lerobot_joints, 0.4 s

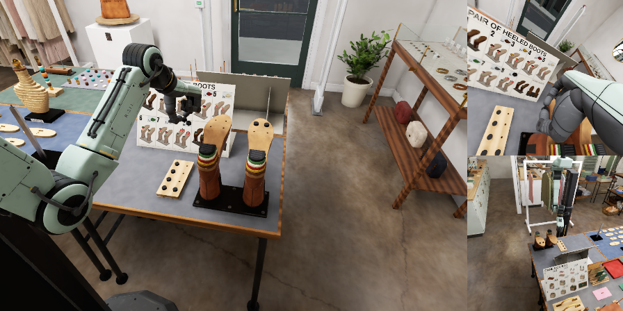R joints -87 12 113 -5 -87 7, 105 548 274, 0 0 -100, 19 98 0, 4, tips 22 38 129, 24 69 131, 8 53 76, -13 52 68. Torso joints 800. Base. Camera 500 -42 714, -27 71 -65, 93 36 1
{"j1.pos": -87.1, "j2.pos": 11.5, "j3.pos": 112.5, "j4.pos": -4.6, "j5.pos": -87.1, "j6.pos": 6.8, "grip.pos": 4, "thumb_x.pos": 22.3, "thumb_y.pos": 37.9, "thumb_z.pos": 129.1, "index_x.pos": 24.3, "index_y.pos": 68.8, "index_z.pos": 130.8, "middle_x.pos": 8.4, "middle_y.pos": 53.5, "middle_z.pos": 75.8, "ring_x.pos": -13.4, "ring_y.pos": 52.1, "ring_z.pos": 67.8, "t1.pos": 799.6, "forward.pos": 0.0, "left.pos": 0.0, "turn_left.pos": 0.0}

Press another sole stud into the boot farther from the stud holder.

{"j1.pos": -80.1, "j2.pos": 16.1, "j3.pos": 108.9, "j4.pos": -0.5, "j5.pos": -87.9, "j6.pos": 0.9, "grip.pos": 0, "thumb_x.pos": 23.2, "thumb_y.pos": 46.9, "thumb_z.pos": 124.9, "index_x.pos": 26.5, "index_y.pos": 60.9, "index_z.pos": 126.7, "middle_x.pos": 8.4, "middle_y.pos": 53.5, "middle_z.pos": 75.7, "ring_x.pos": -13.3, "ring_y.pos": 52.2, "ring_z.pos": 67.8, "t1.pos": 799.6, "forward.pos": -0.1, "left.pos": 0.0, "turn_left.pos": 0.0}
